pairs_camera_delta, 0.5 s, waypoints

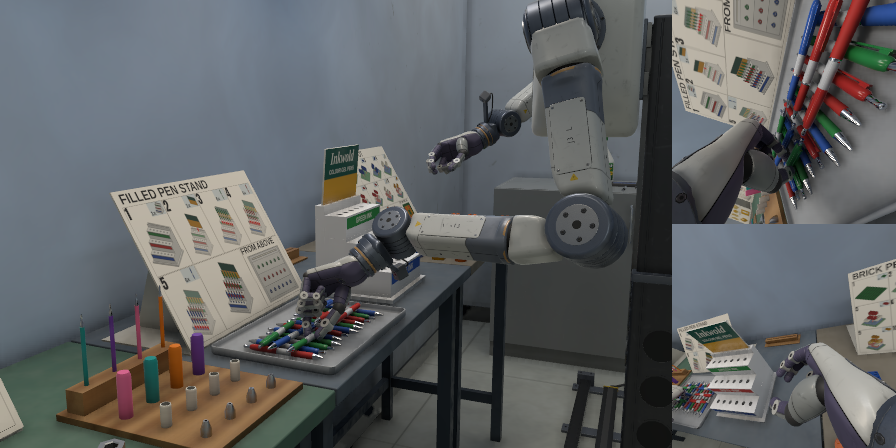R 268 -142 1665, -38 69 -62, -85 0 52, 30, tips 15 24 124, 24 69 126, 7 69 125, -10 40 66, -22 39 60. L -38 182 1130, -29 85 -43, 89 7 -45, 0, tips 14 -36 124, 16 -57 126, 6 -44 70, -10 -40 61, -22 -39 56. Base. Camera 1221, -1 -99 -17

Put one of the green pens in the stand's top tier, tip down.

R: position x=-1 y=+0 z=+0 grip=+1 thumb thumb_x=+0 thumb_y=-1 thumb_z=+1 middle middle_x=+0 middle_y=+0 middle_z=+0 ring ring_x=+0 ring_y=+0 ring_z=+0 little little_x=+0 little_y=+0 little_z=+0 | L: position x=+14 y=-75 z=+38 rotation rx=+10.6 ry=-3.3 rz=-2.5 thumb thumb_x=+2 thumb_y=-4 thumb_z=-1 index index_x=+1 index_y=+5 index_z=-1 middle middle_x=+0 middle_y=+0 middle_z=+0 ring ring_x=+0 ring_y=+0 ring_z=+0 little little_x=+0 little_y=+0 little_z=+0 | base forward=+0 left=-1 turn_left=+0.0
